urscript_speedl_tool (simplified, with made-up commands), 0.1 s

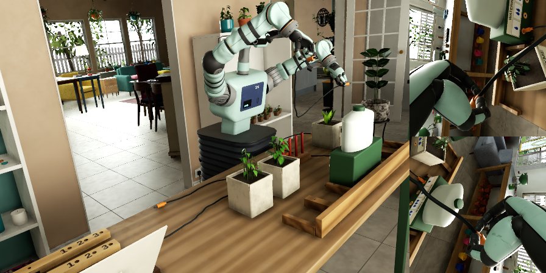R 350 107 1143, 5 87 -50, 95 10 28, 0, tips 14 30 90, 16 46 92, 6 38 54. L 607 264 1470, 41 90 11, -22 -2 97, 0, tips 14 -30 90, 16 -46 91, 6 -37 54. Base. Camera 564, -3 29 96, 100 9 0

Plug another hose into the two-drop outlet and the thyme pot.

right: speedl(in_tool([0.000, 0.000, 0.000, 0.00, 0.00, 0.00]), a=5)
right: rq_move(255)
right: set_thumb([0.000, 0.000, 0.000])
right: set_index([0.000, 0.000, 0.000])
right: set_middle([0.000, 0.000, 0.000])
left: speedl(in_tool([0.000, 0.000, 0.000, 0.00, 0.00, 0.00]), a=5)
left: rq_move(255)
left: set_thumb([0.000, 0.000, 0.000])
left: set_index([0.000, 0.000, 0.000])
left: set_middle([0.000, 0.000, 0.000])
set_base([0.000, 0.000, 0.00])
